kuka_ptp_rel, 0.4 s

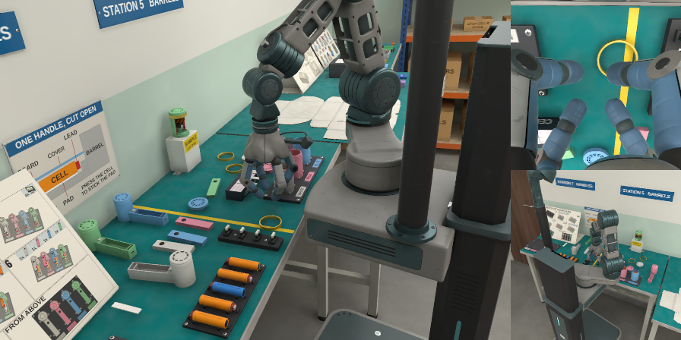R joints 63 -120 9 131 0 40 1, 291 93 81, 0 -1 -100, 55 83 -1, 38, tips 0 -30 156, 28 0 155, 0 27 155, -28 0 155. Torso joints 573. Base. Camera -200 849 592, 51 -73 -45, -84 -54 -8

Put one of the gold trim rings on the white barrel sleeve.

PTP_REL {A1 -5.11, A2 -0.20, A3 3.48, A4 0.32, A5 -0.01, A6 -3.80, A7 5.31}
GRIP(43.6)
SET_thumb({thumb_x 0.0, thumb_y -3.1, thumb_z 2.1})
SET_index({index_x 6.9, index_y 0.0, index_z 3.6})
SET_middle({middle_x 0.0, middle_y 7.8, middle_z 3.6})
SET_ring({ring_x -7.6, ring_y 0.0, ring_z 3.6})
